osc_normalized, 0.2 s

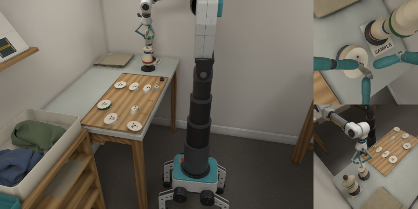R 430 -667 1055, 10 -36 -93, -90 -43 7, 28, tips 0 -20 168, 18 10 167, -17 10 167. Base. Camera 44 1159 1652, 15 -83 -55, -99 -16 -3

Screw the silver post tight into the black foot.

[0.003, 0.020, 0.038, 0.186, 0.045, -0.008, 0.68, 0.000, 0.000, 0.000, 0.000, 0.000, 0.000, 0.000, 0.000, 0.000, 0.000, 0.000, 0.000]
